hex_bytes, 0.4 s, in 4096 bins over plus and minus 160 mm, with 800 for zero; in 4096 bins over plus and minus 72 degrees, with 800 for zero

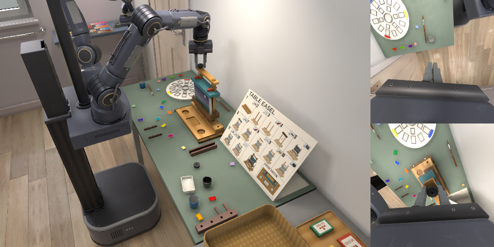R 53 615 1250, 0 100 0, 100 0 1, 28. L -332 584 1597, 1 100 0, -99 1 -16, 2. Base. Camera 911, -2 62 79, 100 4 0

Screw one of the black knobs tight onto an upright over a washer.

801806806803806AB09BB800800800800800800F25800800800
